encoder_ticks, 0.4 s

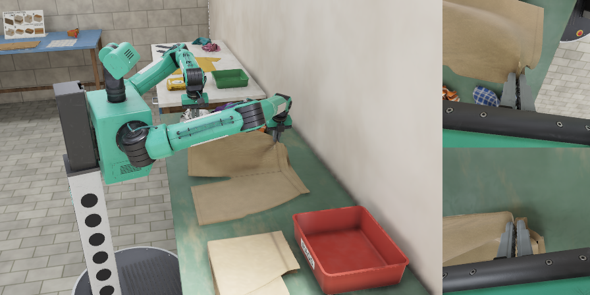R joints 105 19 -115 68 -59 63 -36, 738 -63 120, 7 28 -96, 97 -23 1, 4. L joints 112 18 -86 120 113 -100 -2, 382 25 250, 4 17 -98, -97 24 0, 3. Torso joints 547. Base. Camera -176 -1602 968, 34 83 -45, 92 -40 -3
3242,2259,737,2824,1373,2761,1639,4,3323,2254,1074,3410,3335,915,2027,3,547,0,0,2048

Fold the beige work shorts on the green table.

3244,2265,738,2829,1374,2759,1641,0,3342,2245,1064,3401,3348,926,2022,1,547,0,0,2048
